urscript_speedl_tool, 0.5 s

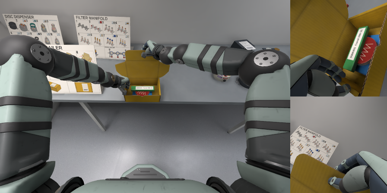R -11 406 567, -54 77 34, 1 -40 92, 0, tips 13 32 104, 17 45 105, 3 43 105, -11 40 103. L -115 578 457, 0 100 2, -44 2 -90, 14, tips 13 -26 104, 18 -52 105, 4 -53 105, -11 -52 102. Base. Head 0 55. Camera 1466, 0 82 57, 100 0 0

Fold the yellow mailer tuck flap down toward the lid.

speedl(in_tool([0.003, -0.009, -0.003, -0.06, 0.00, -0.04]), a=5) # right
rq_move(255) # right
set_thumb([0.000, 0.000, 0.000]) # right
set_index([0.000, 0.000, 0.000]) # right
set_middle([0.000, 0.000, 0.000]) # right
set_ring([0.000, 0.000, 0.000]) # right
speedl(in_tool([0.000, 0.000, 0.000, 0.00, 0.00, 0.00]), a=5) # left
rq_move(192) # left
set_thumb([0.000, 0.000, 0.000]) # left
set_index([0.000, 0.000, 0.000]) # left
set_middle([0.000, 0.000, 0.000]) # left
set_ring([0.000, 0.000, 0.000]) # left
set_base([0.000, 0.000, 0.000])
set_head([0.00, 0.00])
